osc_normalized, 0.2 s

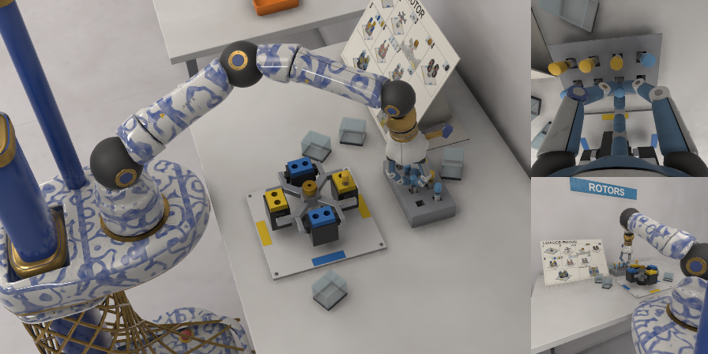R 679 -126 984, 16 -1 -99, -57 -82 -8, 11, tips 0 -13 146, 12 7 146, -13 7 146. Base. Camera 187 -1286 2358, 10 68 -73, 96 -26 -11

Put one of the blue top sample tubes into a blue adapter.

[0.001, 0.000, 0.115, 0.000, 0.000, 0.000, 1.00, 0.000, 0.000, 0.000, 0.000, 0.000, 0.000, 0.000, 0.000, 0.000, 0.000, 0.000, 0.000]
